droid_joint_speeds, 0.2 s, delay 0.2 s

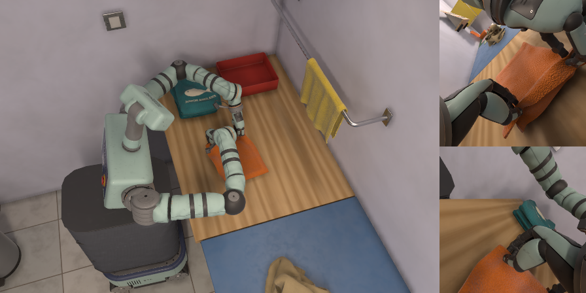R joints 101 34 -71 102 117 -61 -4, 427 112 851, -1 6 -100, -25 97 6, 3, tips 14 33 103, 17 49 104, 4 49 104. L joints 83 66 -55 101 123 -77 -4, 555 145 850, -2 7 -100, -25 97 7, 2, tips 14 -33 103, 18 -48 105, 4 -47 105. Torso joints 119. Base. Camera 249 -884 2265, 12 56 -82, 98 -22 0

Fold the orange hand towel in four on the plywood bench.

[0.00, 0.01, 0.00, 0.01, 0.00, 0.00, 0.00, 1.00, -0.003, 0.010, 0.001, 0.000, 0.000, 0.000, 0.000, 0.000, 0.000, 0.01, -0.01, 0.00, -0.01, 0.00, 0.00, 0.01, 1.00, 0.000, 0.000, 0.000, 0.000, 0.000, 0.000, 0.000, 0.000, 0.000, 0.000, 0.000, 0.000, 0.00]
